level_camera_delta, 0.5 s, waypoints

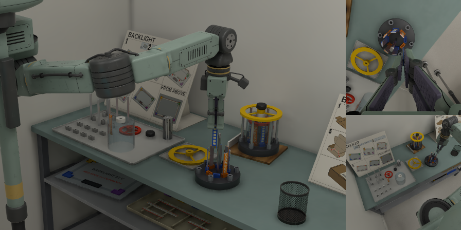R 134 631 1519, 0 100 0, -17 0 -98, 3. Camera 827, 1 37 93, 100 -2 0

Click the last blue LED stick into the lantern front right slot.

R511501494500500499497
